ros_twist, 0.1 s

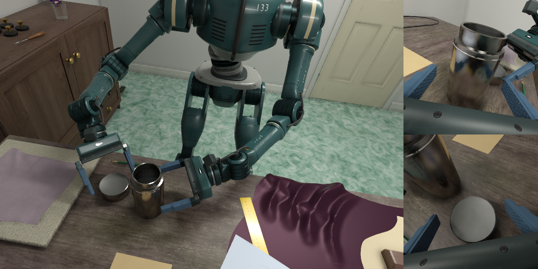R 579 -281 45, 51 51 -69, 70 -71 0, 110. L 599 -137 74, 39 -90 -20, -91 -40 1, 110. Camera 977 -31 613, -75 -4 -66, -13 99 9

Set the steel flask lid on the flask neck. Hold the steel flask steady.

right_twist: {linear: {x: 0.001, y: 0.005, z: -0.060}, angular: {x: 0.00, y: 0.00, z: 0.00}}
right_gripper: {position: 0.110}
left_twist: {linear: {x: 0.041, y: -0.100, z: -0.029}, angular: {x: -0.23, y: -0.12, z: -0.09}}
left_gripper: {position: 0.110}
